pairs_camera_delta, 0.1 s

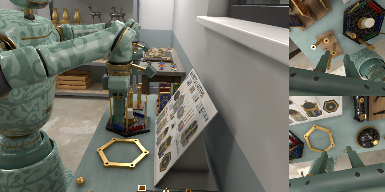R -67 50 646, -2 92 38, -1 38 -93, 52. L -66 -110 1102, -3 93 38, -72 24 -65, 38. Base. Camera 516, 3 -92 -38

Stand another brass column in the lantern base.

R: position x=+0 y=+0 z=+0 | L: position x=+26 y=-9 z=+41 rotation rx=+0.3 ry=+0.0 rz=-0.1 | base forward=+0 left=+0 turn_left=+0.0
